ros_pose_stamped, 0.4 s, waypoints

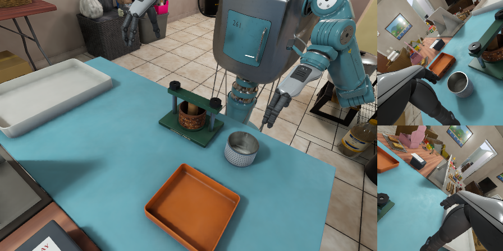R 545 -155 252, 0 0 -100, 100 0 0, 96, tips 15 -12 123, 21 106 124, 4 106 125. L 445 317 168, 0 0 -100, -100 0 0, 96, tips 15 12 123, 21 -106 124, 4 -106 125. Base. Camera 948 431 517, -54 -48 -69, -70 71 6
right_pose: {position: {x: 0.5446, y: -0.1549, z: 0.2524}, orientation: {x: -0.707, y: -0.707, z: -0.002, w: 0.000}}
right_gripper: {position: 0.0960}
right_thumb: {thumb_x: 0.0150, thumb_y: -0.0120, thumb_z: 0.1231}
right_index: {index_x: 0.0212, index_y: 0.1056, index_z: 0.1243}
right_middle: {middle_x: 0.0040, middle_y: 0.1063, middle_z: 0.1253}
left_pose: {position: {x: 0.4445, y: 0.3169, z: 0.1676}, orientation: {x: -0.707, y: 0.707, z: 0.000, w: 0.002}}
left_gripper: {position: 0.0960}
left_thumb: {thumb_x: 0.0151, thumb_y: 0.0120, thumb_z: 0.1231}
left_index: {index_x: 0.0212, index_y: -0.1057, index_z: 0.1242}
left_middle: {middle_x: 0.0041, middle_y: -0.1062, middle_z: 0.1253}
base: {forward: 0.0000, left: 0.0000, turn_left: 0.000}

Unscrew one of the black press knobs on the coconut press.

right_pose: {position: {x: 0.5462, y: -0.1527, z: 0.2516}, orientation: {x: -0.707, y: -0.707, z: 0.000, w: 0.000}}
left_pose: {position: {x: 0.4460, y: 0.3189, z: 0.1659}, orientation: {x: -0.707, y: 0.707, z: 0.000, w: 0.000}}
base: {forward: 0.0472, left: 0.0725, turn_left: -0.095}
